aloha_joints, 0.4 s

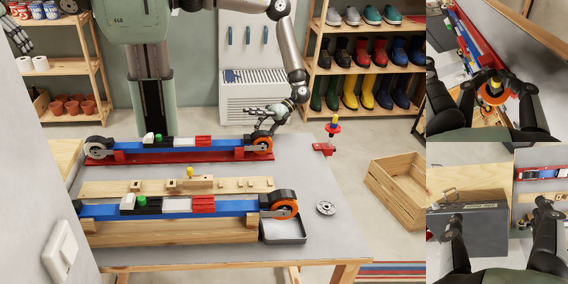R joints -25 145 35 99 -77 47 44, 502 -317 451, 0 0 -100, 0 100 0, 126, tips 0 -75 145, 23 74 147, 0 74 147, -23 74 147. L joints 55 83 -119 75 26 58 44, 405 482 49, 44 -77 -46, 5 53 -85, 0, tips 0 10 144, 23 -102 129, 0 -8 147, -23 -102 129. Torso joints 833. Base. Camera 1442 264 768, -81 3 -59, 5 100 -2
[0.963, 1.452, -2.083, 1.310, 0.457, 1.010, 0.770, 0.00, 0.000, 0.010, 0.144, 0.023, -0.102, 0.129, 0.000, -0.008, 0.147, -0.023, -0.102, 0.129, -0.428, 2.539, 0.614, 1.722, -1.340, 0.826, 0.768, 1.00, 0.000, -0.075, 0.145, 0.023, 0.074, 0.147, 0.000, 0.074, 0.147, -0.023, 0.074, 0.147, 0.833, 0.000, 0.000, 0.000]

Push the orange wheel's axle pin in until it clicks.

[0.970, 1.391, -2.038, 1.238, 0.444, 1.014, 0.807, 0.00, 0.000, -0.020, 0.127, 0.023, -0.099, 0.132, 0.000, 0.037, 0.114, -0.023, -0.098, 0.133, -0.434, 2.543, 0.613, 1.715, -1.338, 0.827, 0.765, 1.00, 0.000, -0.075, 0.145, 0.023, 0.074, 0.147, 0.000, 0.074, 0.147, -0.023, 0.074, 0.147, 0.833, 0.000, 0.000, 0.000]
